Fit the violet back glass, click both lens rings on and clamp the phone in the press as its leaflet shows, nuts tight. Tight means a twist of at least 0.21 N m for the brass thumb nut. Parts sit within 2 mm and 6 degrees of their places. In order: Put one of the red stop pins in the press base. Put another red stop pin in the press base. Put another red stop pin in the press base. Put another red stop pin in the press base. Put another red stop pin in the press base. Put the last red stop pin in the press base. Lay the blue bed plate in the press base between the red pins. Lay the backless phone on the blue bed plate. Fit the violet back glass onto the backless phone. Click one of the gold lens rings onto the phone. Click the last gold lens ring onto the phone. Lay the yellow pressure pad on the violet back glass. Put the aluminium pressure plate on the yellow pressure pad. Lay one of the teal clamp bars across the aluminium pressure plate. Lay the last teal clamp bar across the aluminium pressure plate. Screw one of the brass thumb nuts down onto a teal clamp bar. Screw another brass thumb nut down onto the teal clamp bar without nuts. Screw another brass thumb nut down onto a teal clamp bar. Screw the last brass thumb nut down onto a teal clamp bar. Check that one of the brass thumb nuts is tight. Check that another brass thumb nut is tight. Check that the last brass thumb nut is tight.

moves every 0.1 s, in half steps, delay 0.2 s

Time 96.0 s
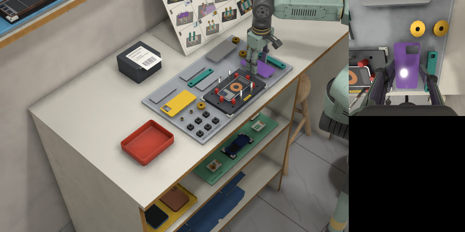C547 R562793586500600500569500572057e650735564

R464436453500430500500e468482508
R456454445499416498500e463498516
R455472443499412498500e460510522
R455488443499410498500e459518525
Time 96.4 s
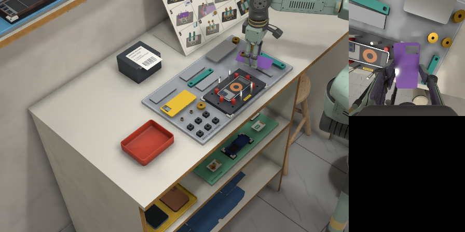C547 R556781578500600501532500595057e644731565

R457496443498412501500e456522524
R457500443498414501500e455522522
R457502443500414500500e451522522
R460512450500422500500e452524521
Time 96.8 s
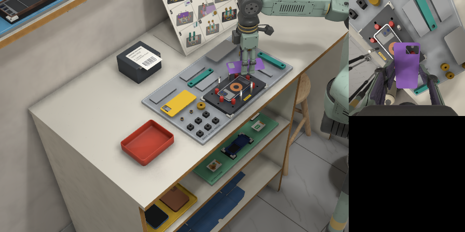C547 R547779565500600500468500595057e635735570

R466526458498434501500e460528518
R480542474498460501500e477528512
R493548490500484500500
R499540498
